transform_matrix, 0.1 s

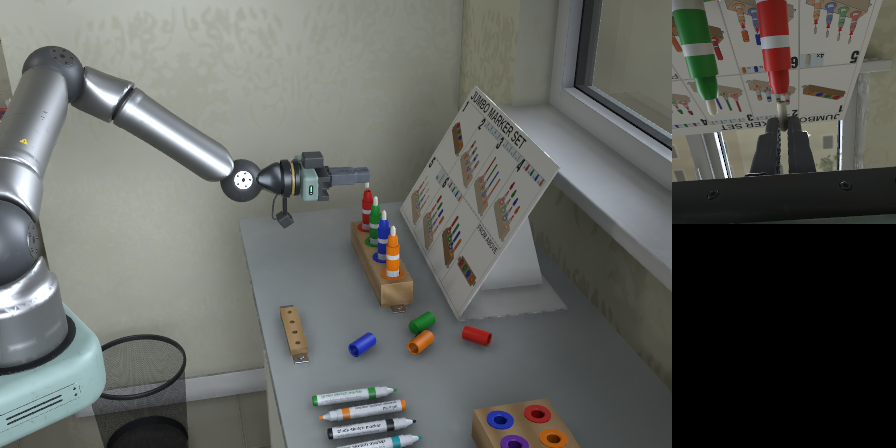R 697 -9 157, 88 -47 -6, 47 88 0, 6. Base. Camera -209 -1051 763, 56 69 -46, 77 -64 -2
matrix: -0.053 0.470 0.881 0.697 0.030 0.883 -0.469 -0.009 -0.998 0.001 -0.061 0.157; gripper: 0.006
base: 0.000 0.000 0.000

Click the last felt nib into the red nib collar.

matrix: -0.046 0.473 0.880 0.698 0.026 0.881 -0.472 -0.010 -0.999 0.001 -0.053 0.153; gripper: 0.000
